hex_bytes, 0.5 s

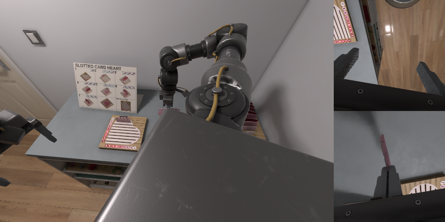R 10 566 510, 1 100 0, -8 0 -100, 1. L -344 338 140, 0 100 0, -41 0 -91, 110. Base. Head -66 49. Camera 732, 0 75 66, 100 0 0

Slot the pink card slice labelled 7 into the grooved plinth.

1038B3822800800800FFF800800800800800800000800800800800800
